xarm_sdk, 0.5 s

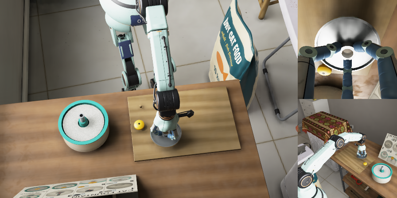R 642 -144 62, -1 0 -100, 77 -64 -1, 25, tips 0 -20 145, 18 10 145, -18 11 146. Base. Camera 1322 -460 1622, -47 17 -87, 37 93 -1
arm.set_servo_cartesian([641.6, -144.4, 62.4, -179.6, 0.2, 50.4])
arm.set_gripper_position(152)
arm.move_thumb(0.0, -20.2, 145.3)
arm.move_index(17.8, 10.4, 145.2)
arm.move_middle(-18.3, 11.0, 145.8)
base.move(0.0, 0.0, 0.0)

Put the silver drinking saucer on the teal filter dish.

arm.set_servo_cartesian([604.2, -214.2, 105.7, -181.5, -0.1, 50.4])
arm.set_gripper_position(64)
arm.move_thumb(0.0, 4.4, 131.6)
arm.move_index(-13.2, -7.7, 123.2)
arm.move_middle(13.7, -8.0, 121.8)
